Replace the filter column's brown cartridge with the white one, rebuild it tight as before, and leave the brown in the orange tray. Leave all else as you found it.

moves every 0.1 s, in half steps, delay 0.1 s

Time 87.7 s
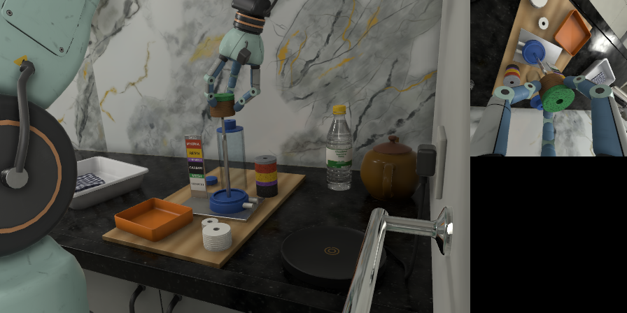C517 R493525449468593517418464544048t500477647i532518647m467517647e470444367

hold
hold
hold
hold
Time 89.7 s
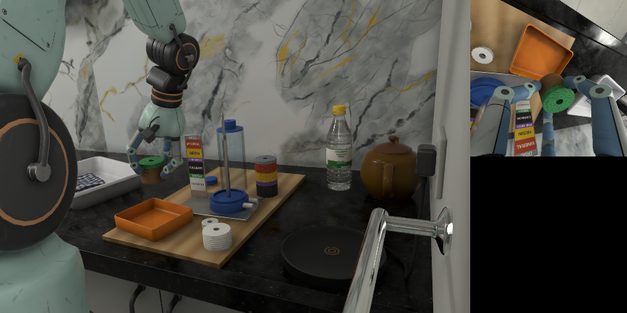C517 R452560438472594521425465557048t500477647i532518647m467517647e455439364

R485548494500504500500
R489532496
R495516497
hold
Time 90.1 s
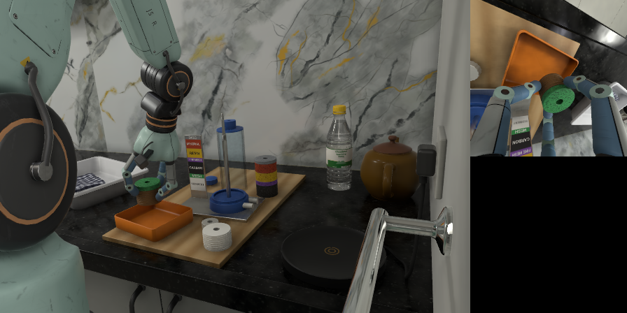C517 R449570437473594521427465559048t500477647i532518647m467517647e455443371

hold
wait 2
R499514502498498499500
R497528501499496497500
R497540501499496497500
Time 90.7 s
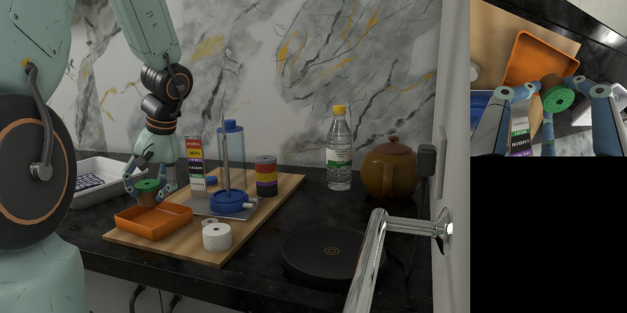C517 R449571437473594521426466558048t500477647i532518647m467517647e456444372

R498546499498496499500
R500538500
R500524500
R501512498
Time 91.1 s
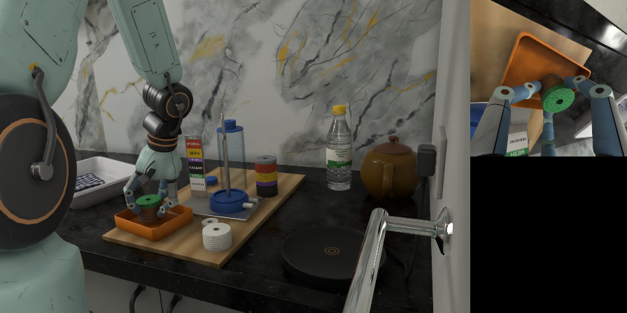C517 R449581437473594519425467557048t500477647i532518647m467517647e456449379

hold
hold
hold
hold
Rt500494499i506504500m494504500
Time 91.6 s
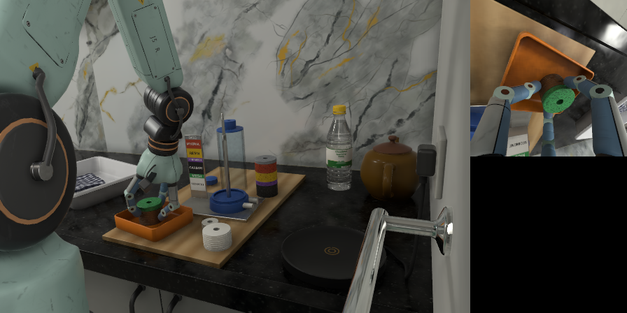C517 R449581437473594519425467557048t500477647i532518647m468518647e457449379

hold
Rt500493499i507504500m493504500
Rt500495500
Ri501501500m499501500
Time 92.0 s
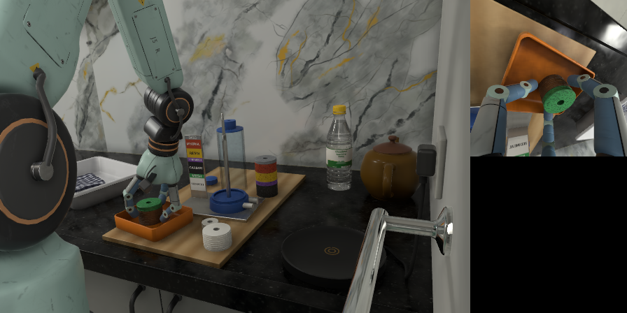C517 R449582437473594519425467557062t500471646i538522647m462521647e457450379

Ri499500500m501500500
hold
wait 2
R494492503493500492500t500490500i499499499m502499499
R489484507487500483500
